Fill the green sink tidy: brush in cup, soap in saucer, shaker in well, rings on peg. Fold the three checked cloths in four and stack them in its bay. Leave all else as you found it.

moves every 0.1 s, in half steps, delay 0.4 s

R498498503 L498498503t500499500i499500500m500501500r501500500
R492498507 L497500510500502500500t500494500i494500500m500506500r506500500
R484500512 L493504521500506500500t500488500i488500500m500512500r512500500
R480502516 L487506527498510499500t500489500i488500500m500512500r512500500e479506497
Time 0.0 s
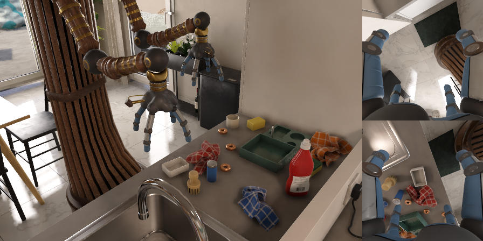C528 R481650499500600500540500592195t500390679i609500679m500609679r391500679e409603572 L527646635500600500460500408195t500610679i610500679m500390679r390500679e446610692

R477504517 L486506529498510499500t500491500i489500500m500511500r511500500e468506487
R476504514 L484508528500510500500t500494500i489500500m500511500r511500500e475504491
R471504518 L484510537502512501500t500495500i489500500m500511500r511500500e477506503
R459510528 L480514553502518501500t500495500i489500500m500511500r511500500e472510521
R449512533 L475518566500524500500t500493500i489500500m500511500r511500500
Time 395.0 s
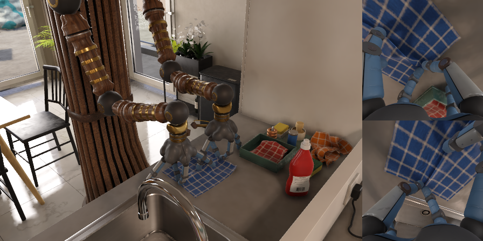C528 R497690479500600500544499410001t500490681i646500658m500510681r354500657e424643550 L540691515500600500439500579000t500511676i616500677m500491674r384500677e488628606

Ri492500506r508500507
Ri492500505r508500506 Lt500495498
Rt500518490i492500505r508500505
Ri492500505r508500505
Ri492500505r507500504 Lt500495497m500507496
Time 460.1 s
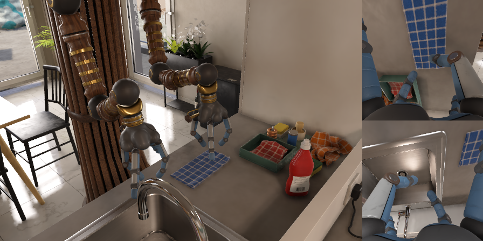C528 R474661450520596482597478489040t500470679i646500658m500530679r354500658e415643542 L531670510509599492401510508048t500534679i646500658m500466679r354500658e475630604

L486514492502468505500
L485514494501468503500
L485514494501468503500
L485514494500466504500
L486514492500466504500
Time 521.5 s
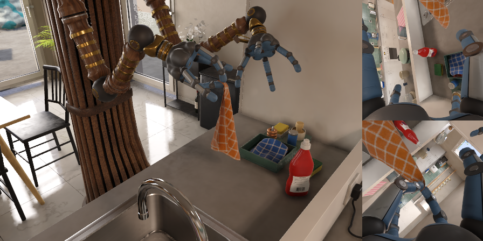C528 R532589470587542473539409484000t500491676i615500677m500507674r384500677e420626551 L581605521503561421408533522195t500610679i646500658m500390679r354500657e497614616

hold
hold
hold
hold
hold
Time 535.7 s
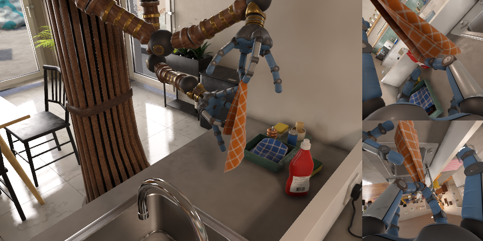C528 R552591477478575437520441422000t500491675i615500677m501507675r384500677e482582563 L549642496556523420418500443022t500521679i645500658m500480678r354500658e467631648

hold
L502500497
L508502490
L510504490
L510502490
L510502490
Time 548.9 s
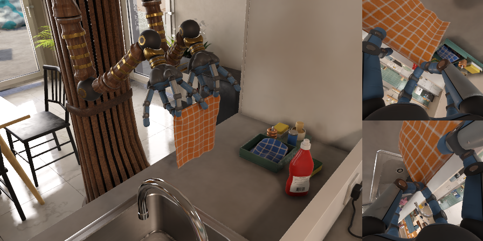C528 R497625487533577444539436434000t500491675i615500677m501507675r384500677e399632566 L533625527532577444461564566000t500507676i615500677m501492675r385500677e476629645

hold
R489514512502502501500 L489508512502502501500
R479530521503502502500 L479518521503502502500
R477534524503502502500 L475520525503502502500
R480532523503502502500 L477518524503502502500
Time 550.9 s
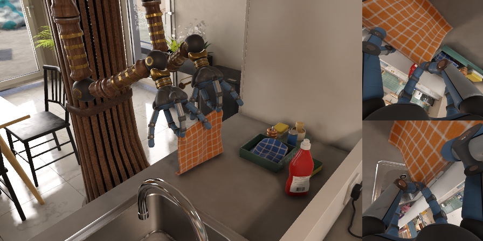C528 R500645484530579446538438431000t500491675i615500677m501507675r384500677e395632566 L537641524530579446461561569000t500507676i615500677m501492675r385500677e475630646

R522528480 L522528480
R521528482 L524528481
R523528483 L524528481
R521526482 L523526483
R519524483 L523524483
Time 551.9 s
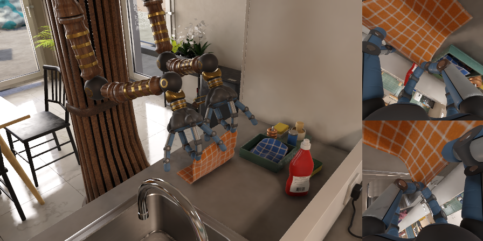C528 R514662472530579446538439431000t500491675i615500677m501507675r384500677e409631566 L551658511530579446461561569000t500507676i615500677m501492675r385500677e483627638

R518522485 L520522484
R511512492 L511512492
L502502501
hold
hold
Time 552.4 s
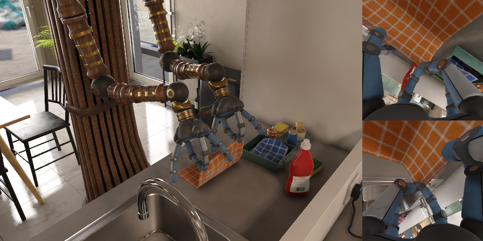C528 R520670466530579446538439431000t500491675i615500677m501507675r384500677e417629566 L557666505530579446461561569000t500507676i615500677m501492675r385500677e487625633

hold
hold
L502498501
L502498501
hold
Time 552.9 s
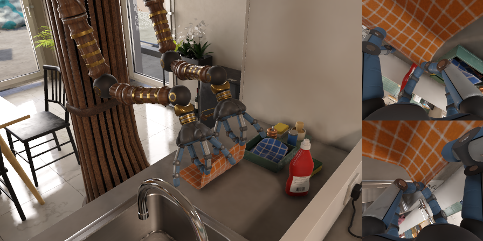C528 R521671466530579446538438431000t500491675i615500677m501507675r384500677e417629566 L558667504530579446461562569000t500507676i615500677m501492675r385500677e487624633

hold
R492498514500502500500 L496498511500502500500
R484496525500504500500 L493496521500504500500
R481496530500504500500 L491496525500504500500
R482496531500504500500 L488498525500504500500
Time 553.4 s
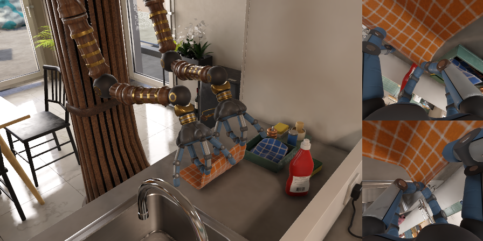C528 R521671465530579446538438431000t500491675i615500677m501507675r384500677e417629566 L558667504530579446461562569000t500507676i615500677m501492675r385500677e487624633

R482500529 L484502528
R481506530 L481506530
R479506529502500501500 L478510531502502501500
R477506529 L478510531
R478506531502500501500 L478508531
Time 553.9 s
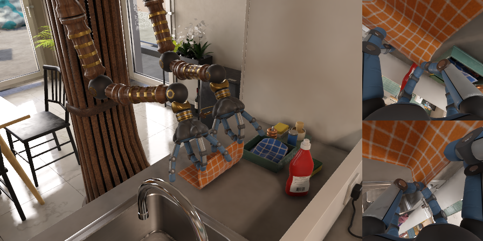C528 R517671472529579445536438430000t500491675i615500677m501507675r384500677e409631567 L555667509528579445464562570000t500507676i615500677m501492675r385500677e484627638

R478508531 L478510531502498501500
R481512526502500501500 L479516529
R483518522503500502500 L479524525502500501500
R484522521 L481526522503500502500
R484520521503500502500 L483526522503500502500
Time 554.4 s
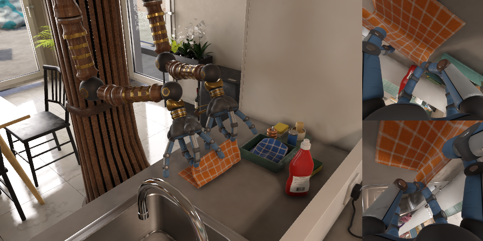C528 R511673479528579446536439429000t500491675i615500677m501507675r384500677e401632566 L550669516528579446464561571000t500507676i615500677m501492675r385500677e479629644

R481520522 L480524523
R482520520503500502500 L480522523502500501500
R486516517 L485522519503500502500
R490514513503500502500 L490518513503500502500
R491512511 L490516513503500502500
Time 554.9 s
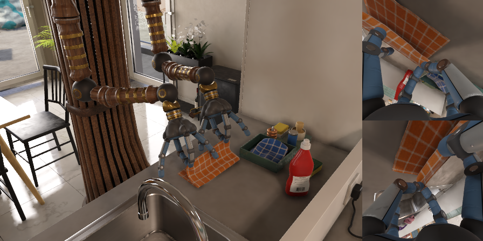C528 R506678485527581448537441428000t500491675i615500677m501507675r384500677e393633565 L545676523527581448463559572000t500507676i615500677m501492675r385500677e474631649

R491512511503500502500 L490516513
R491512511 L490516513502500501500
R491510509502500501500 L490516513503500502500
R493508508 L492512510
R494508506 L494508506
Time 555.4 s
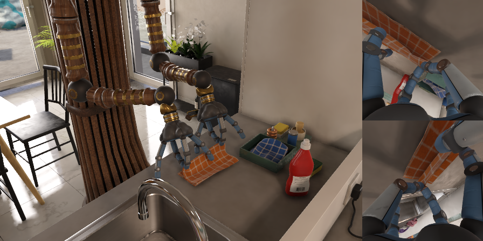C528 R503683489526583450538444426000t500491675i615500677m501507675r384500677e389633565 L541682527526583450462556573000t500507676i615500677m501492675r385500677e471632653

R496506507 L496506507
R497504505 L496504507
R498502503
hold
hold
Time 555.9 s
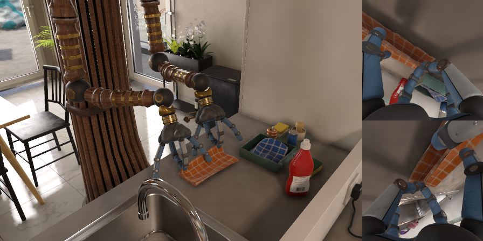C528 R501686491525584451538445426000t500491675i615500677m501507675r384500677e387633564 L539686529525584452461554574000t500507676i615500677m501492675r385500677e470632654

R498498503 L497500505
R497498505 L496502507
R497498505
hold
hold
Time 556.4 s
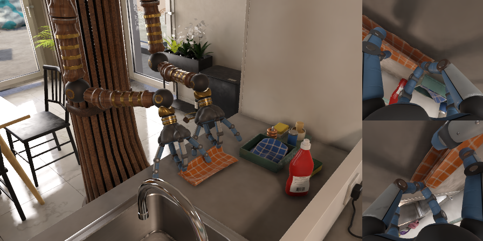C528 R501687491525584452538445425000t500491675i615500677m501507675r384500677e386633564 L538687530525584452461554574000t500507676i615500677m501492675r385500677e469632655

Rt500513492m499481486 Li501500500m499521485
Rt500506495i508500496m499489491r492500496 Lt500493495i508500496m499513491r492500496
Rt500494501i517500491m499505500r483500491 Lt500507500i517500491m499496499r483500491
Rt500485503i523500487m499516504r477500486 Lt500516503i522500487m499485503r477500486
Rt500484504i522500485m499518505 Lt500517503i521500486m499482504r482500489
Rt500489503i514500489r486500490 Lt500512503i515500489r486500490
Rt500497501i508500493m500506502r491500493 Lt500504501i509500493m500494502r491500493
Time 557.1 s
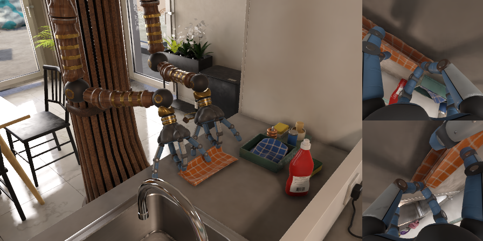C528 R500687492525584452538445425000t500491675i619500675m501507674r381500675e386633564 L538687530525584452461554574000t500508676i619500675m501492675r381500675e469632655

Rr494500495
hold
Rr497500497
hold
hold
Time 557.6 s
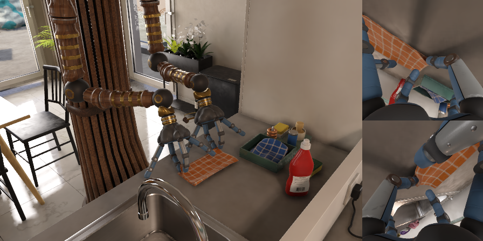C528 R500687492525584452538445425031t500475679i645500658m500525679r356500659e386633564 L538687530525584452461554574031t500525679i645500658m500475679r355500659e469632655

R493498508 L493498508
R490498513 L490498513
R489498515 L487498516
R488496514 L488496516
R488496514 L489498515
R488498516 L489498515
R485496519 L486496517
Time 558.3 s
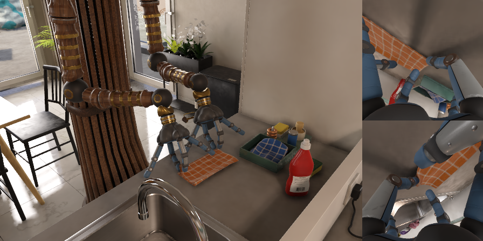C528 R499687493525584452538445425030t500475679i645500658m500525679r356500660e384633564 L537687532525584452461554574031t500525679i645500659m500475679r354500658e468632656

R482492520 L484492521
R481490522e479496488 L481492522
R483490522 L481490522
R487480520 L485478519
R487468516 L488468518
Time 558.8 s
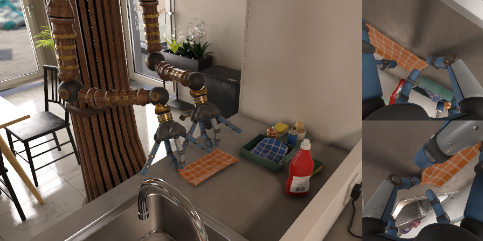C528 R495686497526584451538445426030t500475679i645500658m500525679r356500660e377632563 L533686536525584451461555574031t500525679i645500659m500475679r354500658e463633661

R487464516 L488464516
R489466515 L488468514
R494478510 L492480510
hold
hold
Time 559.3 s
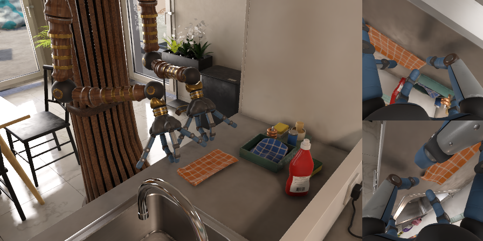C528 R491681502526584451538445426030t500475679i645500658m500525679r356500660e373631561 L529681541525584451461555574031t500525679i645500659m500475679r354500658e460633665

hold
R477490476t500498500m500502500 L498494503t500502500m500498500
R457482451502498501500t500492500m500508500 L497488505499496502500t500508500m500492500
R448478441t500492500m500508500 L497484505t500508500m500492500
R451478440500498500500t500494500e472494489 L500484504501496503500
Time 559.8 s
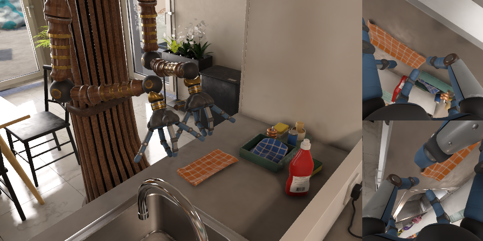C528 R490677504525584452538445425030t500475679i645500658m500525679r356500660e372631561 L528677542525584452461555574031t500525679i645500659m500475679r354500658e459633666

R451480440499498502500m500503500e474494490 L500486504501494503500
R452478443499496502500e478494495 L498488503501492503500
R452474446502494501500e483494497 L500490496502484505500
R455472450503492502500e490496497 L502494485502474508500
R457470451503492502500e497498496 L501496478503468511500
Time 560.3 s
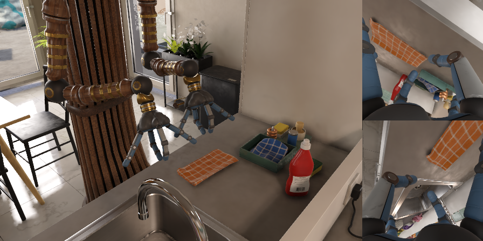C528 R478672489526584453540446426046t500467679i645500658m500533679r356500660e364630559 L528674543525584452458554573047t500533679i645500659m500467679r354500658e459633666

R458472449503492502500e502500497 L503496479502466513500
R459470450503492504500e509502496 L505494480502466513500
R458470452503492504500e515504494 L500494479502468513500
R458470452503492502500 L500494479502468513500
R459472454503492502500 L502496480502468513500
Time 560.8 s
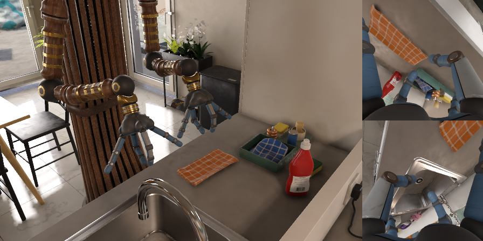C528 R466665474527586457546449427047t500466679i645500658m500533679r356500660e361628558 L528672539528587460439549562047t500533679i645500659m500467679r354500658e464632659

R475482475 L503496479502468513500
R491494495 L503494479502468513500
L502494480504468514500
L502494480504468514500
L503494479502468513500
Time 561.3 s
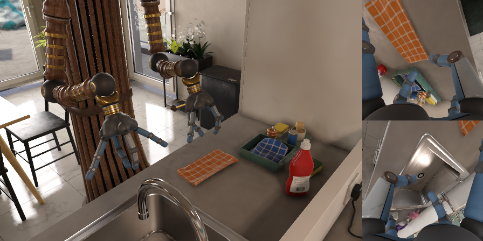C528 R455659461529588463553453429047t500466679i645500658m500533679r356500660e365630557 L528672534529591470418540542047t500533679i645500659m500467679r354500658e471631650

R501498503 L503496479502468513500
R501498503500498500500 L499500477502470513500
L497504473501472510500
L497506473501472510500
L497506473502472513500
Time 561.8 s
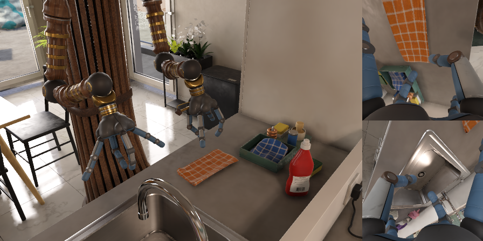C528 R454658460529588463553453429047t500466679i645500658m500533679r356500660e365630557 L529671527525595481405528514047t500533679i645500659m500467679r354500658e479627637

L499506474502470513500
L497506473501470510500
L497506473501472510500
L497504473500472512500
L497504473500472512500
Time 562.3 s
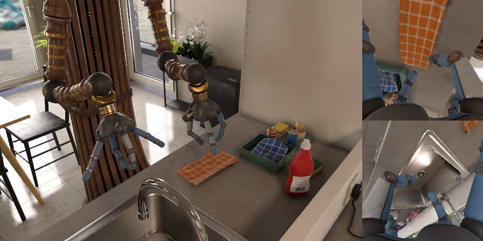C528 R455658460529588463554453430047t500466679i645500658m500533679r356500660e366630557 L528673519518598491403516483047t500533679i645500659m500467679r354500658e485621622

L497506473500472512500
L497506473500472512500
L498506476501472510500
L499514481501478507500
L498524487500486504500
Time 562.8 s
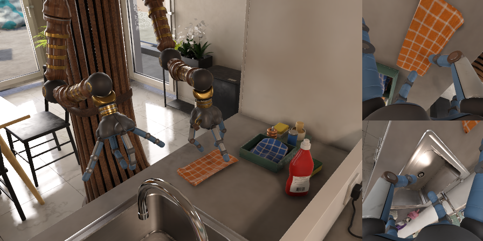C528 R455658460529588463554453430047t500466679i645500658m500533679r356500660e366630557 L527675511510599497409508459047t500533679i645500659m500467679r354500658e488615612

L498528492500490504500
L499526493498492503500
L499514497499494502500
hold
hold
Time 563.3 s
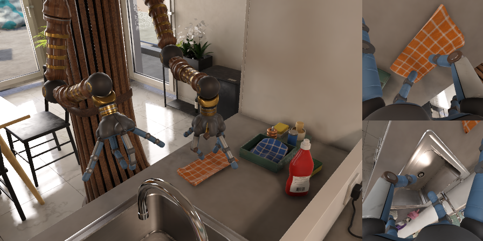C528 R455658460529588463554453430047t500466679i645500658m500533679r356500660e365630557 L526680505502600500421501439047t500533679i645500659m500467679r354500658e489608603

hold
hold
hold
hold
R501496503
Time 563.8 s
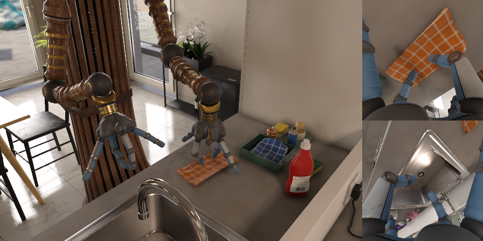C528 R455658460529588463554453430047t500466679i645500658m500533679r356500660e365630557 L526683503500600500424500435047t500533679i645500659m500467679r354500658e490607601

hold
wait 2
L501508503
L501518503
L499520502
L498518503
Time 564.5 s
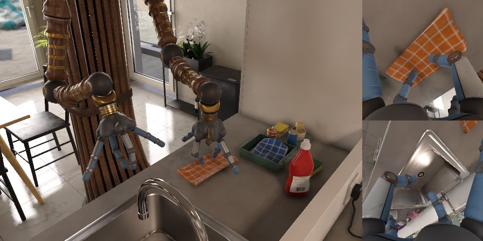C528 R455658460529588463554453430047t500466679i645500658m500533679r356500660e366630557 L526683503500600500424500435047t500533679i645500659m500467679r354500658e490607601

L500512504
L501508503
L501504503
L498504503
L498504503
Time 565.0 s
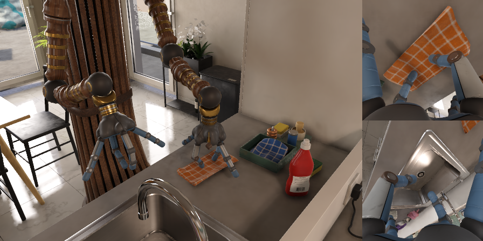C528 R455658460529588463554453430047t500466679i645500658m500533679r356500660e366630557 L526688503500600501424500435047t500533679i645500659m500467679r354500658e490606601

L501504503
L501502503
hold
Lm500499500
hold
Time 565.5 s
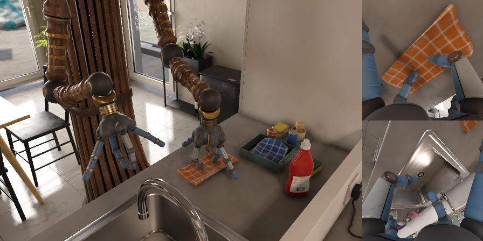C528 R455658460529588463554453430047t500466679i645500658m500533679r356500660e366630557 L526690503500600500424500435047t500533679i645500659m500467679r354500658e490606600

Lt500497500m500503500
Lt500492500m500509500
Lt500488500m500512500
Lt500488500m500512500
Lt500496499m500505498
Lt500489494i498500502m500517491r503500503
Lt500483490i494500505m500526485r507500506
Lt500482490i490500508m500526485r509500508
